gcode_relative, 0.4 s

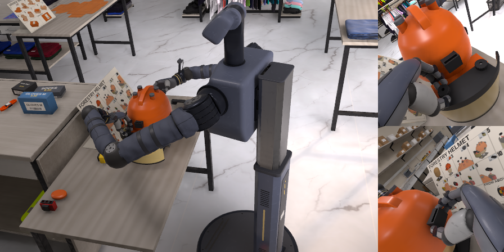R 564 -163 223, -27 95 -18, 96 27 1, 29, tips 15 24 124, 23 68 125, 5 68 125, -10 43 56, -22 42 51. L 532 137 198, -20 -17 -96, -7 98 -16, 18, tips 16 -31 124, 24 -66 125, 6 -63 124, -10 -43 56, -22 -42 51. Base. Camera -478 1104 1163, 46 -67 -58, -86 -51 -9

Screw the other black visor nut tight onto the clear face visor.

T1 G91 G1 X0.0 Y0.0 Z0.0 A0.0 B0.0 C0.0 S14.4
T2 G91 G1 X-0.3 Y0.1 Z-0.2 A0.1 B0.3 C9.8 S26.0
T2 M100 (thumb) 0.4 9.2 1.9
T2 M100 (index) 0.7 -7.4 1.2
T2 M100 (middle) 0.0 -5.7 1.2
T2 M100 (ring) 0.0 1.5 1.1
T2 M100 (little) -0.4 1.0 0.0
